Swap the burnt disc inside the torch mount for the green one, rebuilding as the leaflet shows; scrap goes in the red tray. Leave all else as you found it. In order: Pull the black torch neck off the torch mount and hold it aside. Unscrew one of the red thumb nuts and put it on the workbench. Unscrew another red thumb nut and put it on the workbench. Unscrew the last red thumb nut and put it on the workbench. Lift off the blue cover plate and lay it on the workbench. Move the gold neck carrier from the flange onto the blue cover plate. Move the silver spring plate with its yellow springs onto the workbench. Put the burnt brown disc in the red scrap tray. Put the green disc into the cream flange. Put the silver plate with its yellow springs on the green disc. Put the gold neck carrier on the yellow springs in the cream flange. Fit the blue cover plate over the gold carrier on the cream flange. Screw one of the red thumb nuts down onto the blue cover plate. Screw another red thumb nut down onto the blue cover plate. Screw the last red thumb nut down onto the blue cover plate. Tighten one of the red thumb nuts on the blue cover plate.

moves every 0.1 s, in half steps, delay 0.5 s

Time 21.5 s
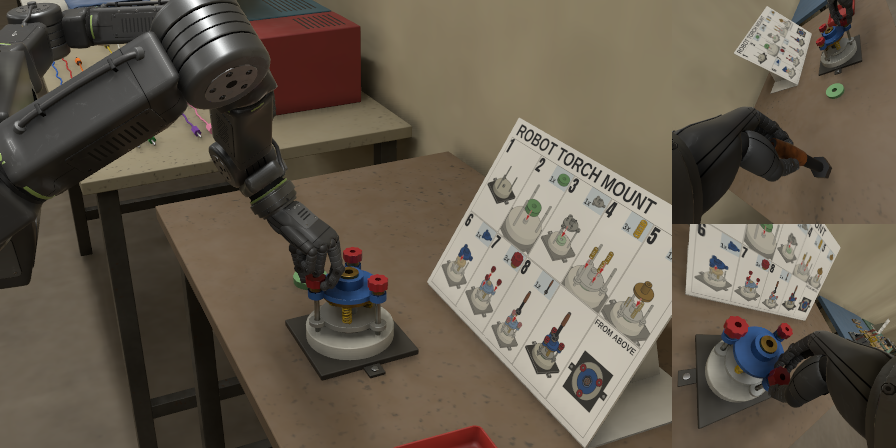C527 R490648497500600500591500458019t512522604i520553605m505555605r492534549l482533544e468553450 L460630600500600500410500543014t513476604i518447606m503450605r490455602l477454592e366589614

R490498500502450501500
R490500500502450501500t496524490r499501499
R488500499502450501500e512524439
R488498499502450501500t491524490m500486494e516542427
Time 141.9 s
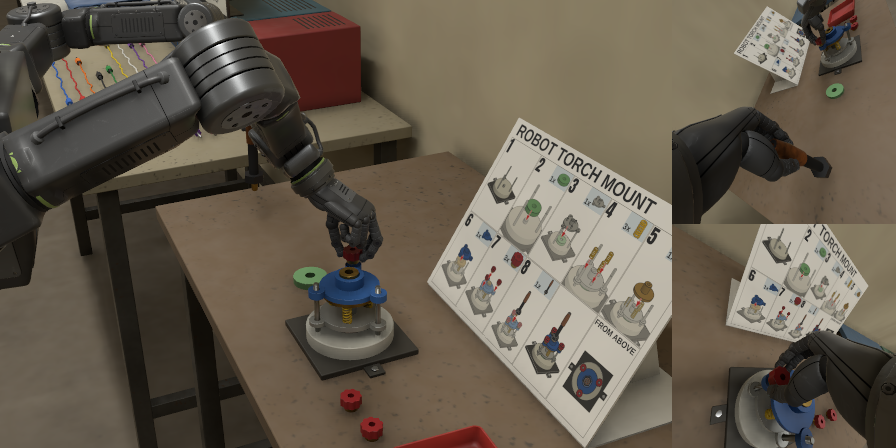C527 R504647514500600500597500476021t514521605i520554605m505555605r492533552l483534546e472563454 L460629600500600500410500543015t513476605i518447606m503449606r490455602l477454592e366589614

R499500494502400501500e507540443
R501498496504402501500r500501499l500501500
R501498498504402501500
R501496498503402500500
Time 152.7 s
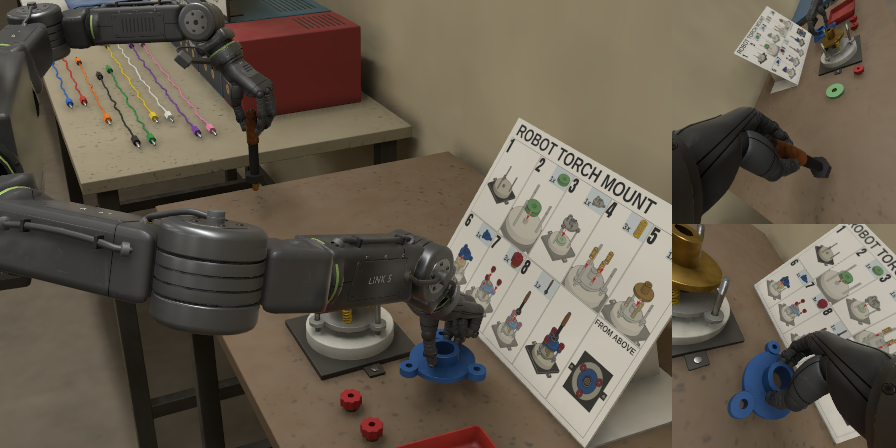C527 R532661471500600500560500580034t512514605i520561605m505561605r491536547l482535543e471589402 L460629599500600500410500543015t513476605i518447606m503450605r490455602l477454592e366590614

R498512499
R498508499
R497508498e504502508
R497508498e504502508
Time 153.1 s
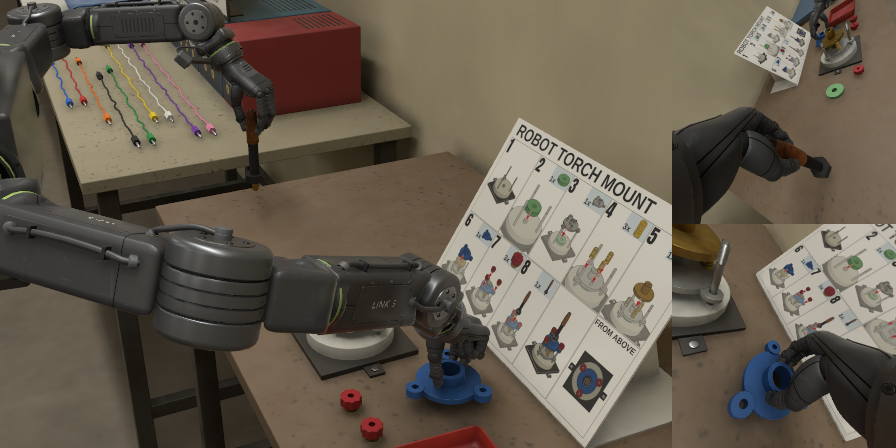C527 R534668469500600500561500580034t512514605i520561605m505561605r491536547l482535543e471593403 L460629600500600500410500543015t513476605i518447606m503450605r490455602l477454592e366590614

Re502502504
Rt503524494 Lt501486496
R498498499
hold
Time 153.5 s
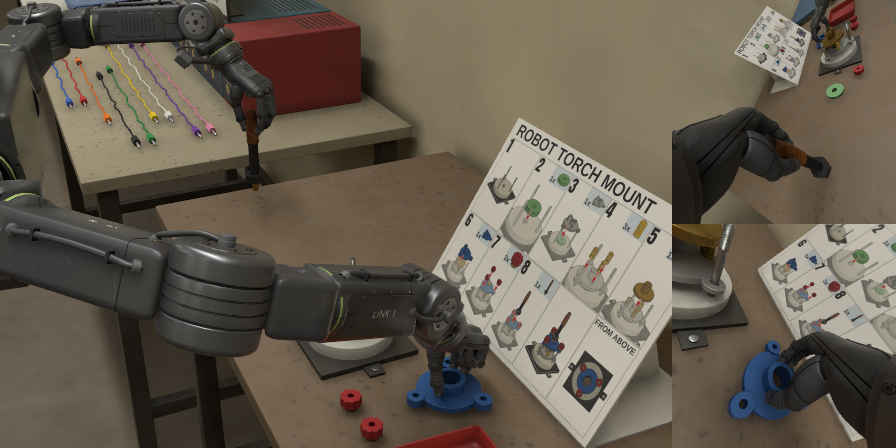C527 R534670469500600500561500580034t512514605i520561605m505561605r491536547l482535543e472595404 L460629599500600500410500543015t513476605i518447606m503450605r490455602l477454592e366590614

hold
R498500499t502518496i499491498m500491497
Rt500506499i500497499m500497499
Rt500499500i500501500m500501500
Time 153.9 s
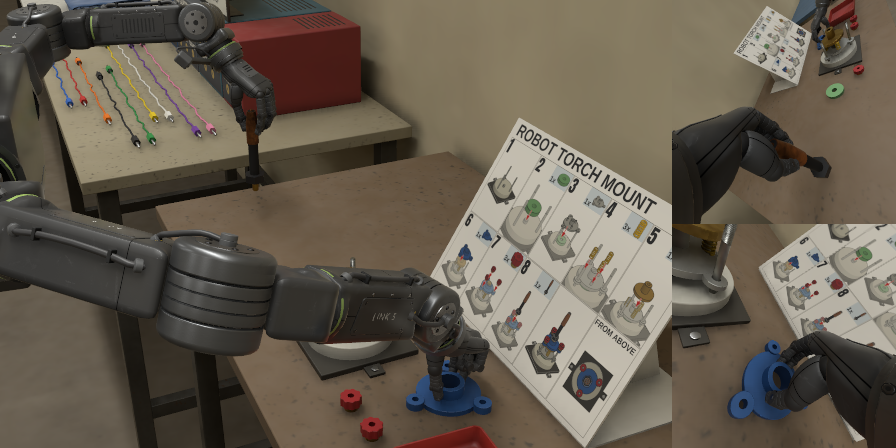C527 R534672469500600500561500580034t513514605i520561605m505561605r491536547l482535543e472596404 L460630600500600500410500543015t513476605i518447606m503450605r490455602l477454592e366590614

R497498498t500499500i500501500
Rt500499500i500502500m500502500
R497494498t500498500i500502500m500502500
R497480498t500495500i500506500m500506500r500499501l500500501
R496462499t500493500i500510500m500509500r500498503l500499503
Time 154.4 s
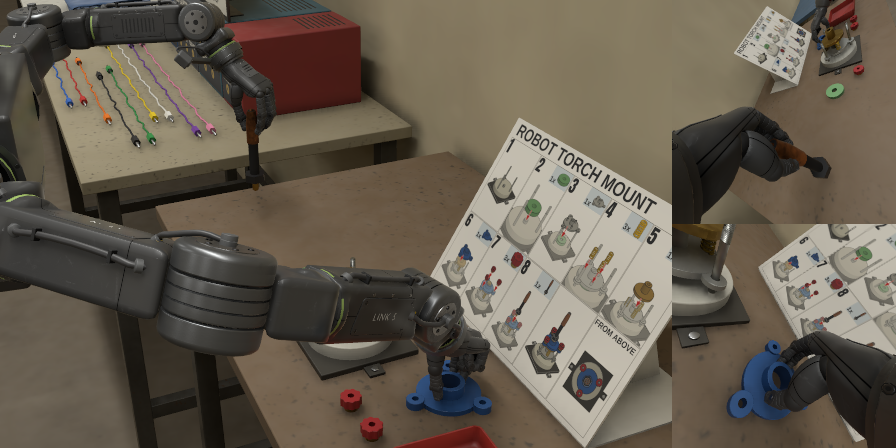C527 R534672469500600500561500580036t513513604i520561605m505562605r491536547l482535543e472596404 L460629599500600500410500543015t512476605i518448606m503450605r490455602l477454592e366590614

R488446509t500495500i500508500r500499505
R475438521t500498500l501498503e498458496
R458438541r500500502l501499503e500448503
R439440559r500500502l501499502
R425446572
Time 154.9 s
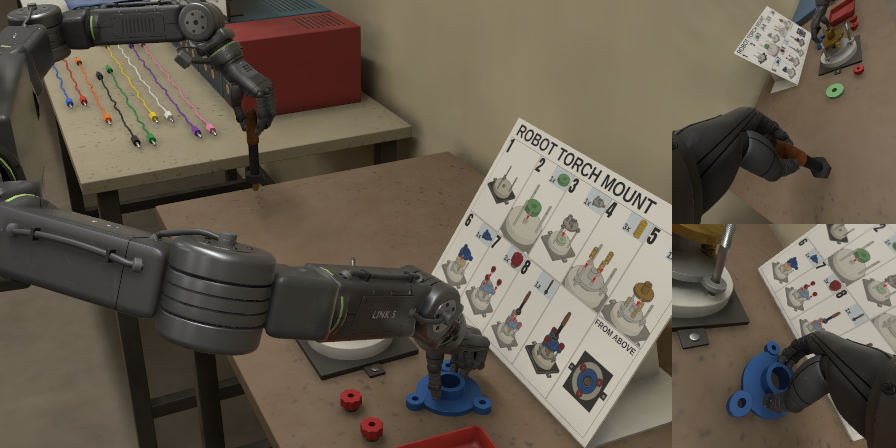C527 R534670469500600500561500579046t513508605i520567605m505567605r491535548l482535544e472595404 L460629599500600500410500543015t512476605i518448606m503450605r490455602l477454592e366590614

R420448575r500500502l500500502
R419448577
R420446575r500500502e508464533
R421448574e507460535
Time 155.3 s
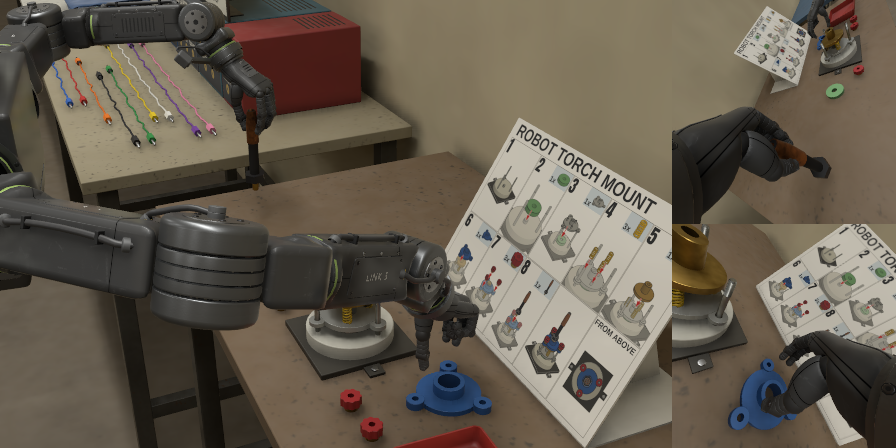C527 R529660474500600500561500579055t513505605i520573605m505573605r491534552l482533548e471588402 L460629599500600500410500543015t512476605i518448606m503450605r490455602l477454592e366590614

R426456570
R441484556
R459514539
R476536519
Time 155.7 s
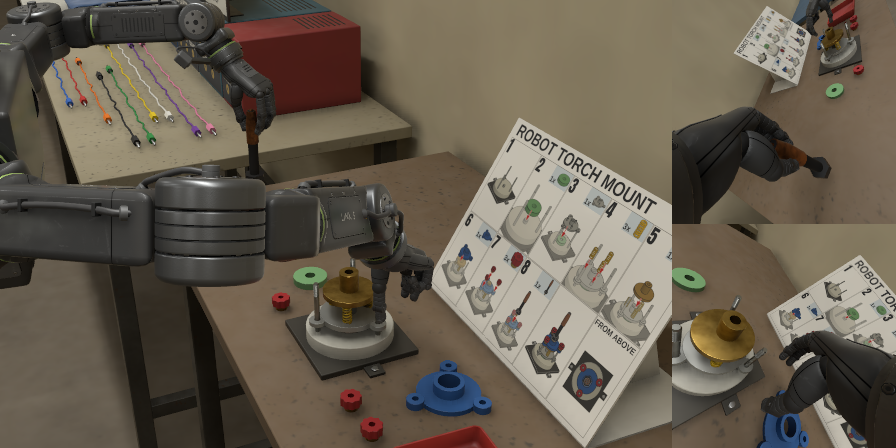C527 R516650488500600500561500579055t513505605i520573605m505573605r491534554l482533550e472580405 L460630600500600500410500543015t512476605i518448606m503450605r490455602l477454592e366589614

R488538506
R496526499
R498512496
hold
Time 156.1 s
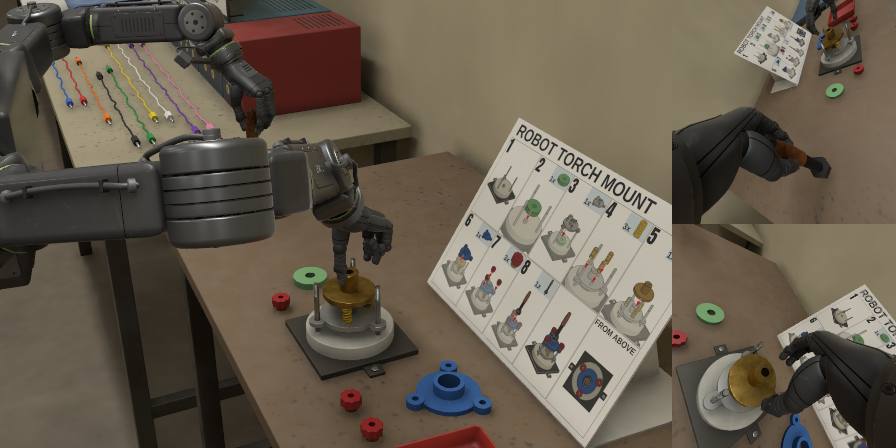C527 R505644499501600500561500579055t513505605i520573605m505573605r491534555l482533550e473574412 L460629600500600500410500543015t512476605i518448606m503450605r490455602l477454592e366589614

hold
hold
Rt500502500i500497500m500497500
Rt500505500i500495500m500495500
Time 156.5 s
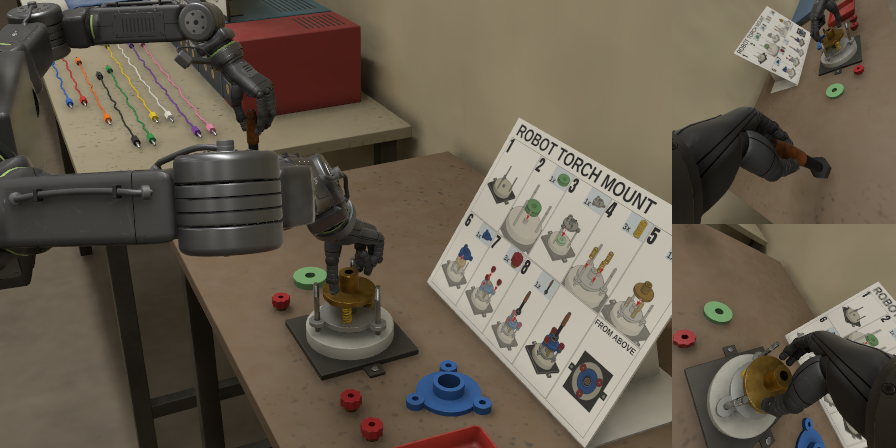C527 R502650502500600500561500579055t513505605i520573605m505573605r491534555l482533550e475578414 L460629600500600500410500543015t512476605i518448606m503450605r490455602l477454592e366589614

Ri500495500m500495500
Rt500504500i500495500m500495500
Rt500504500i500495500m500495500
Rt500504500i500495500m500495500 Lt503486496
Rt500504500i500495500m500495500
Rt500504500i500495500m500495500
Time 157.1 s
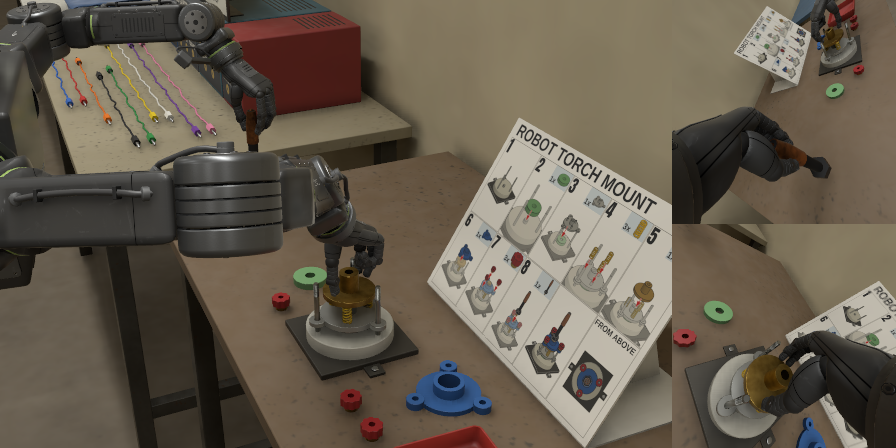C527 R502650502500600500561500580053t513506605i520571605m505571605r491534555l482533550e475578414 L460630600500600500410500543015t512476605i518448606m503450605r490455602l477454592e366589614

Rt500504500i500495500m500495500
Rt500505500i500495500m500495500
Rt500505500i500495500m500495500
Rt500505500i500495500m500495500
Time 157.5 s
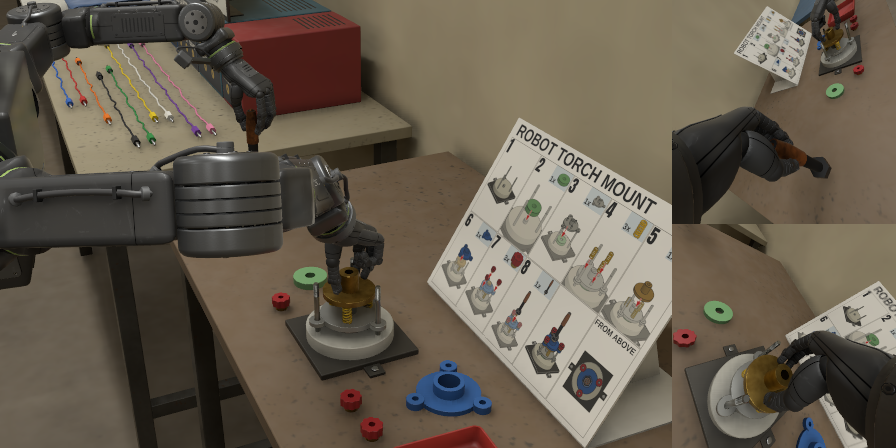C527 R502650502500600500561500580039t513512605i520564605m505564605r491534555l482533550e475578414 L460629600500600500410500543015t513476605i518447606m503450605r490455602l477454592e366589614

Rt499505500i500499500m500497500
Rt500504499i499497499m500498499
Rt501512497i499494498m500494497r500500498l500500498
Rt502519494i498490497m499490496l501500498
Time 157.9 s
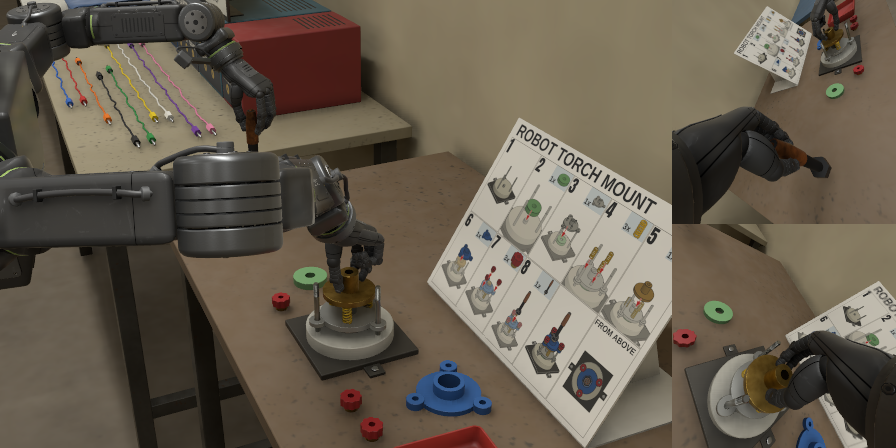C527 R502650502500600500561500580028t513517605i520558605m505558605r491534555l482533550e475578414 L460629600500600500410500543015t513476605i518447606m503450605r490455602l477454592e366589614

R498496499t502521494i499489497m499490496r500500498
R498486499i498488497m499489496r500500498l501501498
R498472499t502521494r500500498
R497458498t502518494m500492496r500500498l500500498
R497450498t502521493i498488496m501491496r500500498l500500498e492470497
R498444496r500500498e491466496
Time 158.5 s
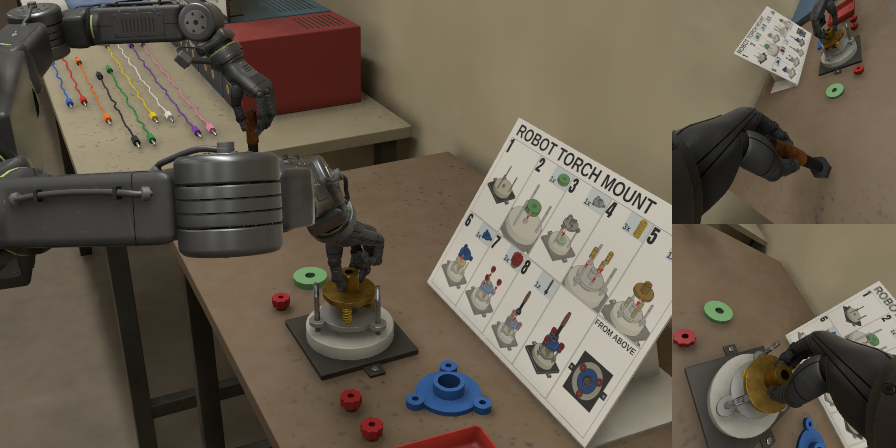C527 R502651502500600500561500580021t513521604i520555605m505555605r491534554l482533548e475578414 L460630600500600500410500543015t513476605i518447606m503450605r490455602l477454592e366589614

R500444497r500500498l500500498e491468496
R503442492r500501498l500501498e490472493
R509444487e489478487
R523456472e488486479
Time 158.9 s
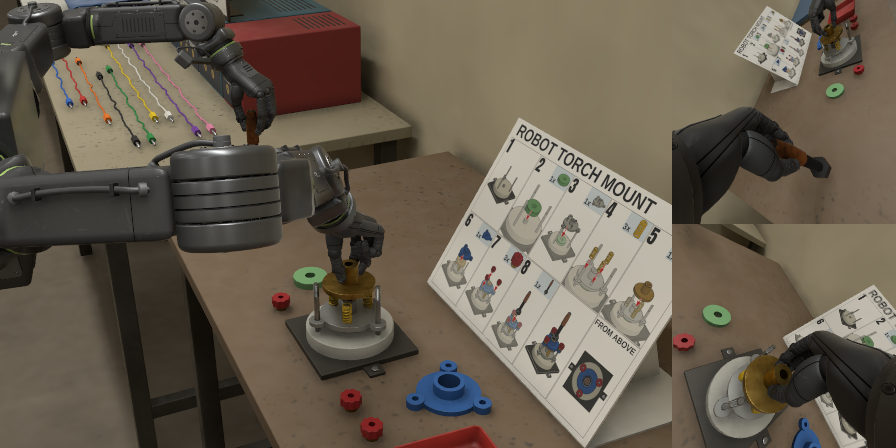C527 R502647502500600500561500580020t513521605i520555606m504553605r491534552l482533547e474577414 L460630600500600500410500543015t513476605i518447606m503450605r490455602l477454592e366589614

R536474457r500501498l500501499e489496472
R553494442
R560510435
R563528432
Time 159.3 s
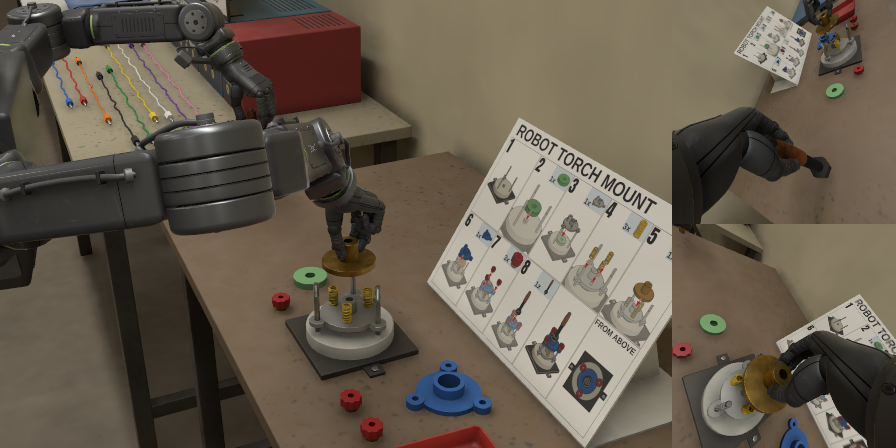C527 R503637501500600500561500580020t513521605i520555606m505553605r492535549l482534544e472571412 L460629600500600500410500543015t513476605i518447606m503450605r490455602l477454592e366590614

R561542433
R559548437
R556552437
R556552437e503538492
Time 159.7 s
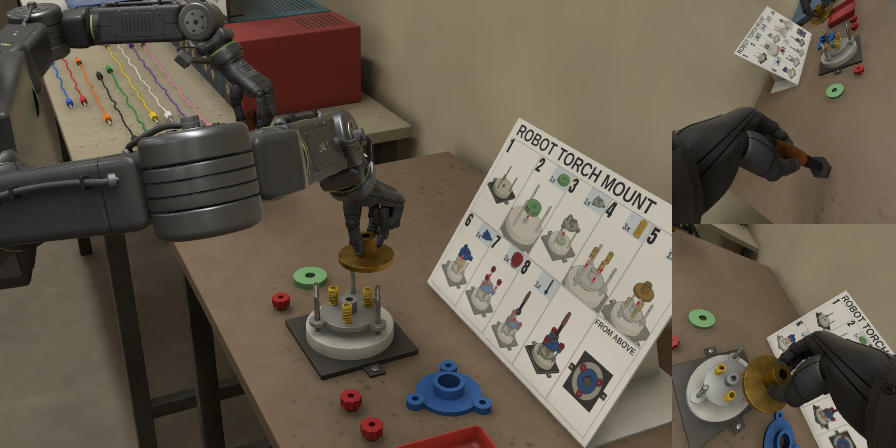C527 R510633494500600500561500580020t513521604i520555606m505553605r492536547l482535543e470570408 L460629600500600500410500543015t513476605i518447606m503450605r490455602l477454592e366589614

R555550439e504538495 Lt501486496m501501500
R549546447e506534502
R539540457
R525534469
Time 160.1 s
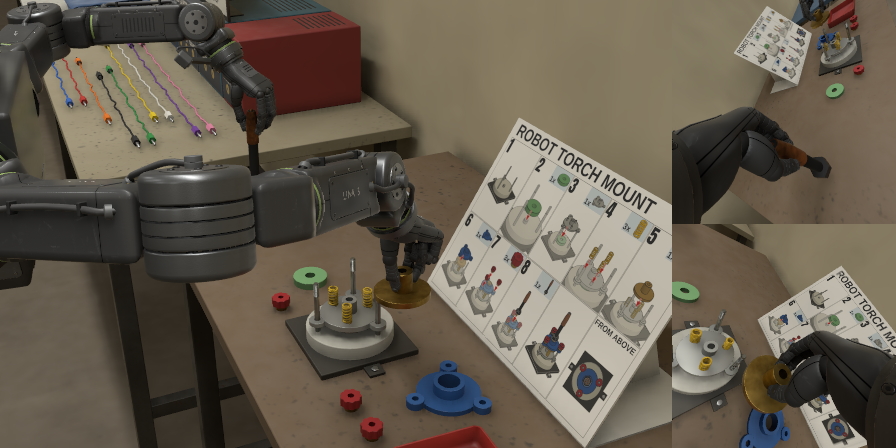C527 R521641483500600500560500580020t513521604i520555606m505553605r492536547l482535543e470577402 L460629600500600500410500543015t513476605i518447606m503450605r490455602l477454592e366589614

R515530479
R508528489
R503528492
R500524497
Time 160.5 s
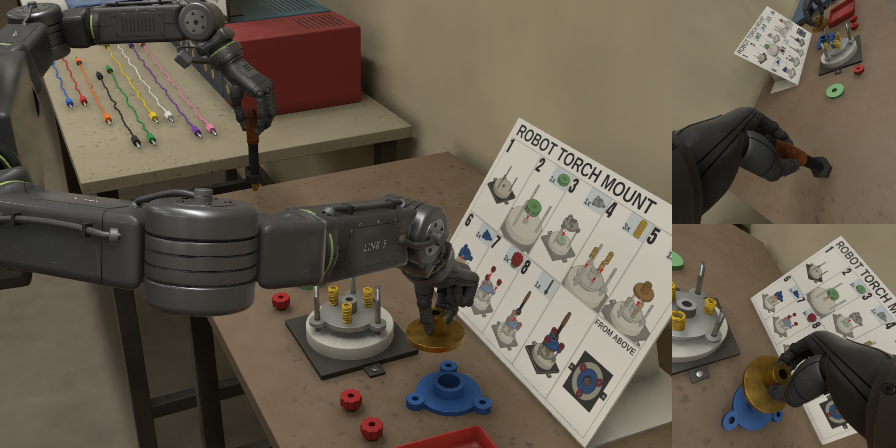C527 R531651472499600500560500580020t513521604i520555606m505553605r492536547l482535543e470583401 L460629599500600500410500543015t513476605i518447606m504449606r490455602l477454592e366589614

R498522499t501521493m500492497r500501500
R498518499
R497518498
R497516498
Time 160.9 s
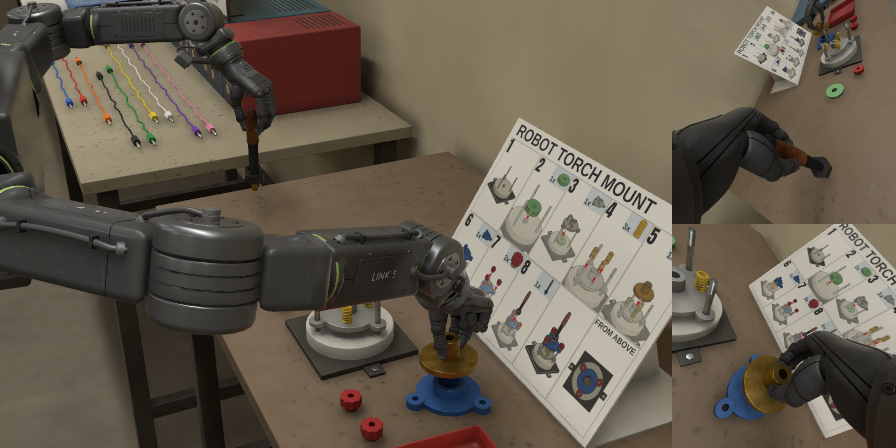C527 R534657469500600500561500580020t513521604i520555606m505553605r492536547l482535543e470588401 L460629599500600500410500543015t513476605i518447606m504449606r490455602l477454592e366589614

R497514500
R497508500
hold
hold
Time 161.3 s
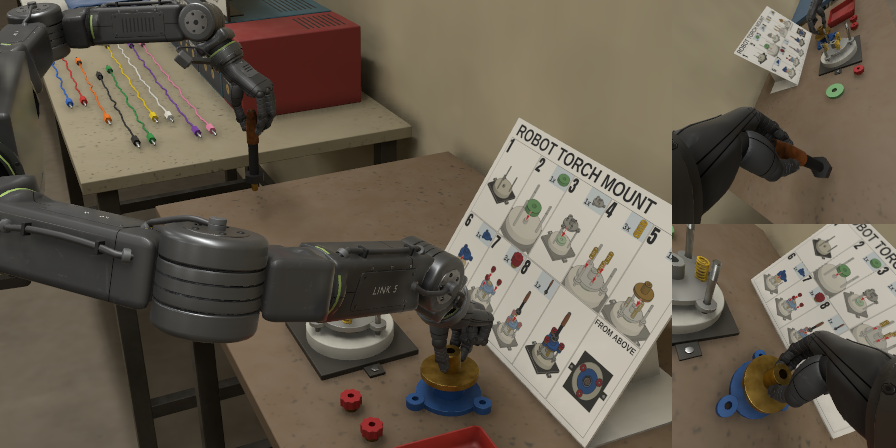C527 R535662469500600500561500580020t513522604i520555606m505554605r492536547l482535543e471591402 L460629599500600500410500543015t513476605i518447606m504449606r490455602l477454592e366589614

R497502498t501510497i499494498m500496498
Rt500499500i500499500m500499500
Ri500501500m500501500
Rt500499500i500502500m500501500 Lt503486496m500502499
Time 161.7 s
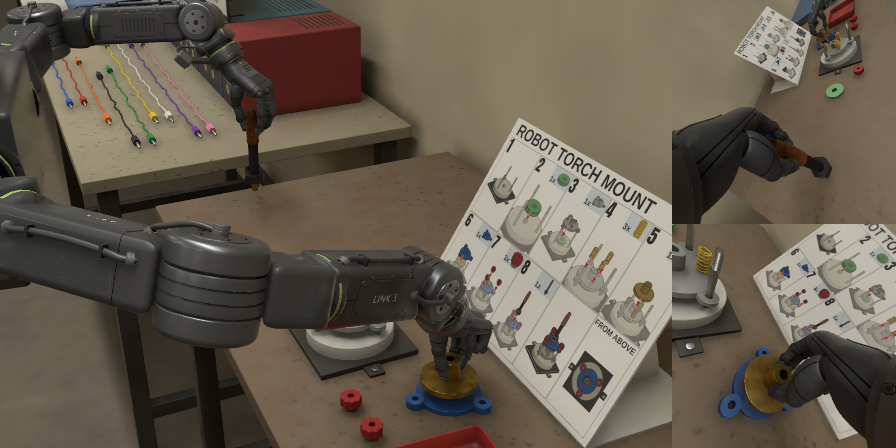C527 R535664469500600500561500580020t512522604i520555606m505554605r492536547l482535543e471592402 L460629599500600500410500543015t513476605i518447606m504449606r490455602l477454592e366589614

R497498498t500499500i500502500m500502500
R498494499t500498500i500503500m500502500
R498478499t500493500i500508500m500510500r500498502l500499503
R497460500t500488500i500512500m500514500r500499503e500478497 Le503500502
R490442507500502500500t500487500i500513500m500515500r500498505l501498505e496464495
R479434519498506499500t500492500r500500504l500500503e497454498
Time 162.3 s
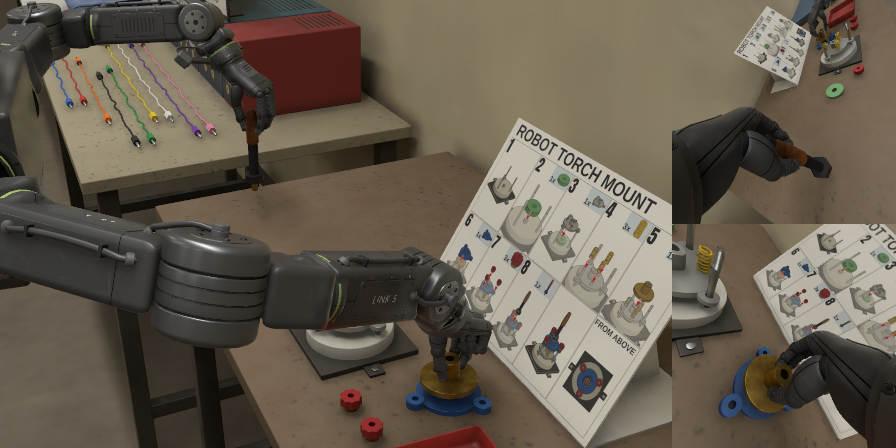C527 R535665469500600500561500580025t512519604i520557606m505556605r492536547l482535543e471592402 L460630600500600500410500543015t513476605i518447606m504450606r490455602l477454592e366589614

R458440544497518498500r500500502l500500502e500440510
R437452568494530495500r500500502l500500501
R422460586492538494500l500500501
R417462593492542494500r500500502
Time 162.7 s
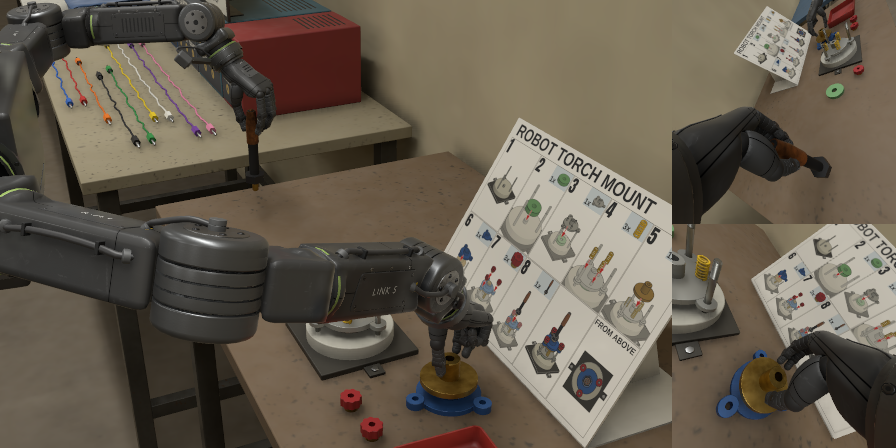C527 R534660469500600500561500579044t512511605i520567606m505567606r492535549l481534545e471591402 L460629599500600500410500543015t513476605i518447606m504450605r490455602l477454592e366589614

R416462594493544492500l500500501
R417464593493542492500r500499502l501499501e521468590
R422474586495540494500l501499501e519472599
R433488575494536495500e517482599
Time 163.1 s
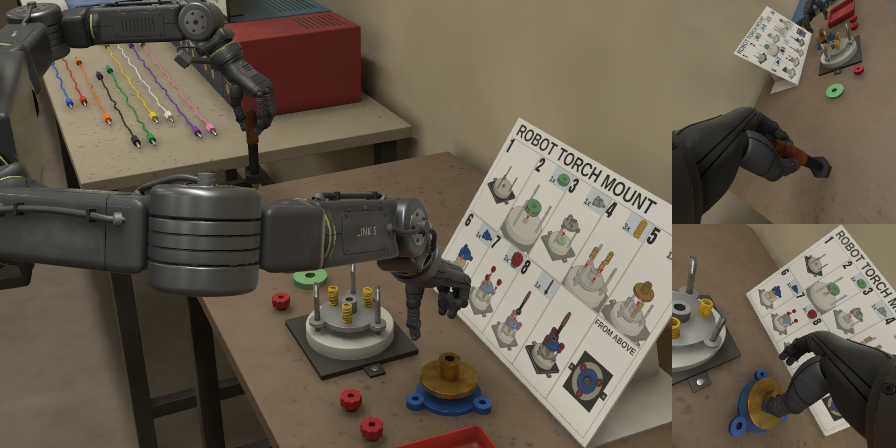C527 R527651478502600497570501572056t512505605i520573606m505574606r492534553l482533548e471581403 L460629599500600500410500543015t513476605i518447606m504450605r490455602l477454592e366589614

R453518550497524498500e513504577
R474548525
R490568507500502500500
R496572499
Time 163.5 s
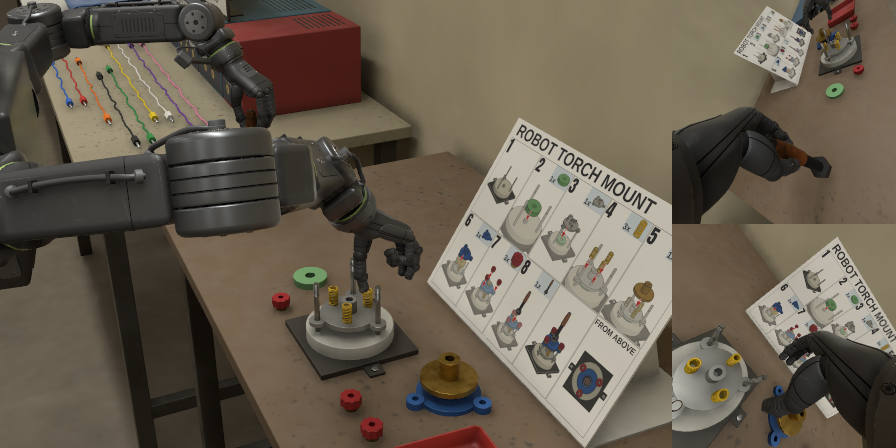C527 R512644495505599491586501551056t512505605i520573606m505574606r492534555l482533549e474573415 L460630600500600500410500543015t514476605i518447606m504450605r490455602l477454592e366589614

R497566498
R497554498
R497532498
Re501502506
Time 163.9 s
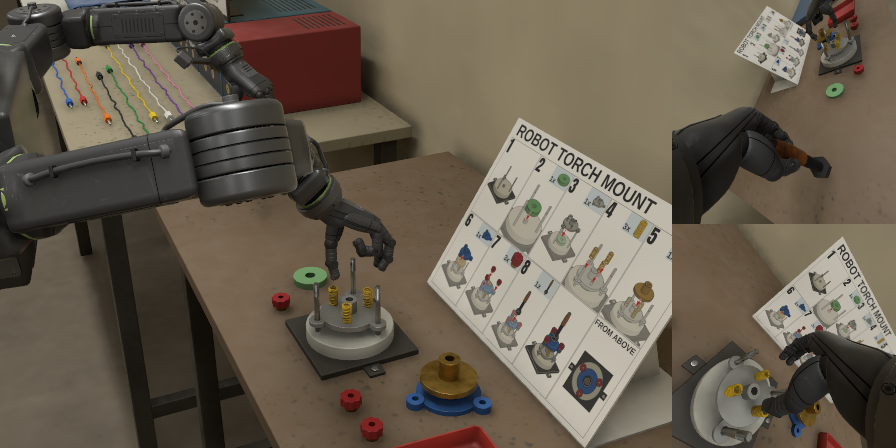C527 R505649503505599488592500539056t512505605i520573606m505574606r492533556l482533550e476573429 L460630600500600500410500543015t514476605i518447606m504450605r490455602l477454592e366590614

hold
R500498497
hold
hold
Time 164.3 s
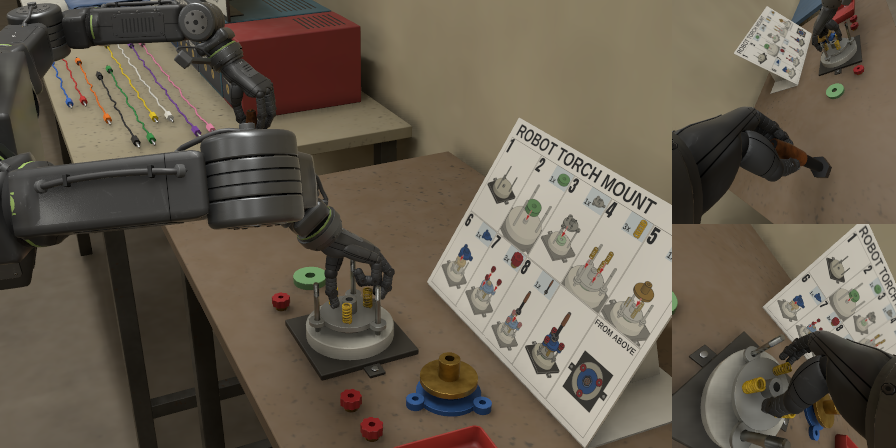C527 R505660504505599488592500539056t512505605i520573606m505574606r492533556l482533550e478580431 L460629600500600500410500543015t514476605i518447606m504450605r490455602l477454592e366590614

hold
Rt501505500i500498500m500495500
R498498496500502500500
Rm500495500
Rt500504500i500497500m500495500
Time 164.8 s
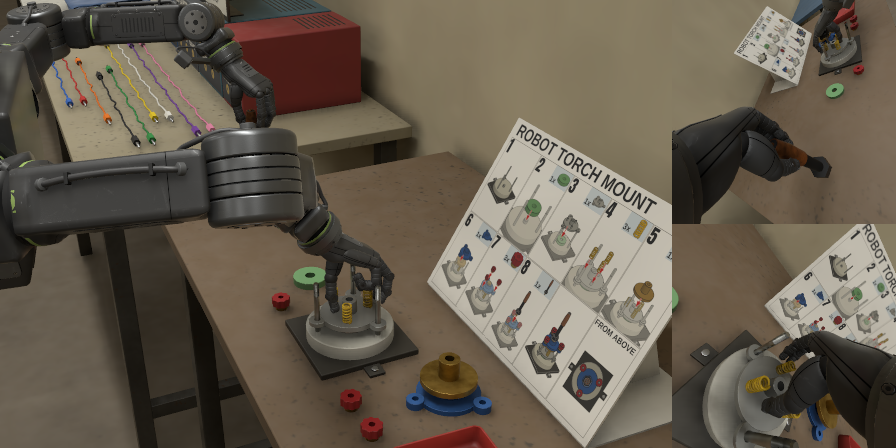C527 R505661504505599488592500539056t512505605i520573606m505574606r492533556l482533550e478581432 L460630600500600500410500543015t514476605i518447606m504450605r490455602l477454592e366589614

Rt500504500m500495500
Rt500504500i500497500m500494500
Rt500499500i500496500m500494500
Rm500499500
Ri500495499m500501499 Lt501486496
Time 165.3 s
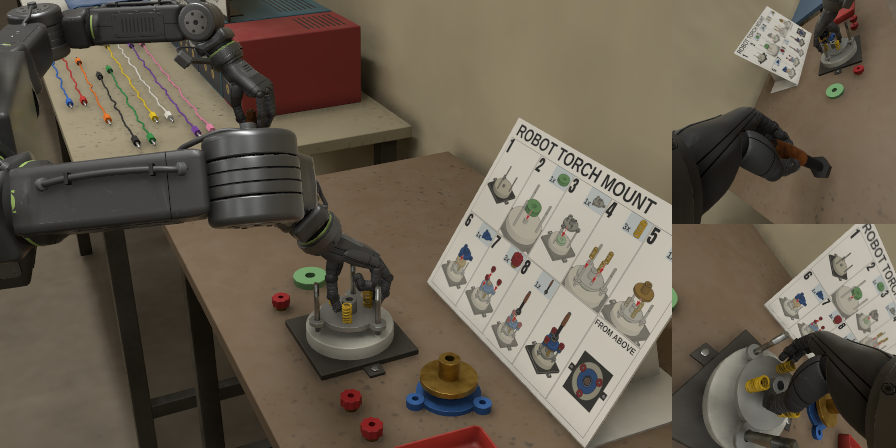C527 R505661503505599488592500538049t513509605i520572606m505569606r492533556l482533550e478581432 L460629600500600500410500543015t514476605i518447606m504450605r490455602l477454592e366589614

Ri500494499m500501499
Ri500497500
Rt500505500i500498500m500496500r500500499
Rt500512499i499496500m500493499r500500498l500500498
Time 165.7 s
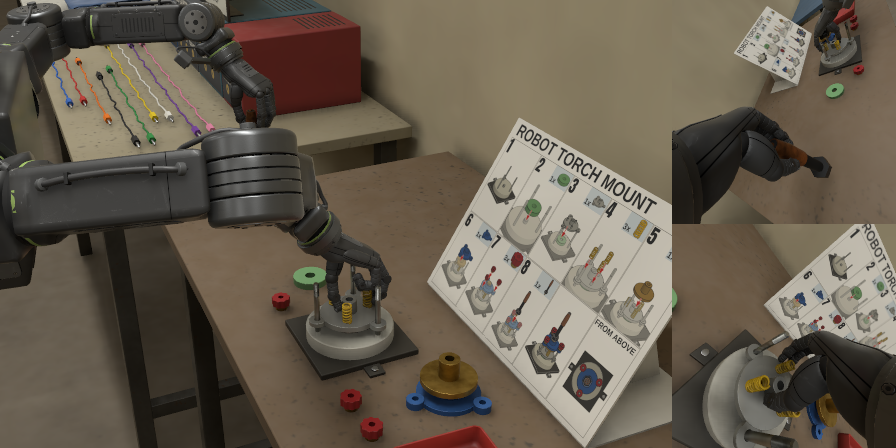C527 R505661503505599488592500538043t513511605i520568606m505564606r492533556l482533550e478581432 L460629600500600500410500543015t514476605i518447606m504450605r490455602l477454592e366589614

Rt501517498i499493499m500491498r500500497
Rt501517497i499492498l501500498
Rt501518497i499491498m500490497r500500497l501500498
Rt500517497m500489497
